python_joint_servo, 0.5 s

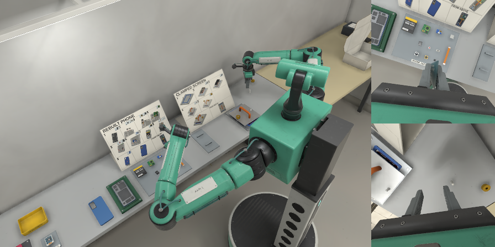R joints 88 66 -97 93 -91 82 -17, 586 -461 128, -1 0 -100, 69 -72 -1, 45. L joints 66 74 -59 134 -110 87 -123, 486 330 236, 41 0 -91, -1 -100 0, 11. Torso joints 643. Base. Camera -288 865 1357, 54 -45 -71, -71 -70 -9
right.servo_j([1.534, 1.156, -1.688, 1.619, -1.588, 1.427, -0.301])
right.gripper.move(0.045)
left.servo_j([1.159, 1.296, -1.036, 2.346, -1.916, 1.515, -2.152])
left.gripper.move(0.011)
torso.move(0.643)
base.move(0.000, 0.000, 0.000)

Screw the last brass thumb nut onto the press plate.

right.servo_j([1.495, 1.133, -1.666, 1.398, -1.580, 1.407, -1.154])
left.gripper.move(0.010)
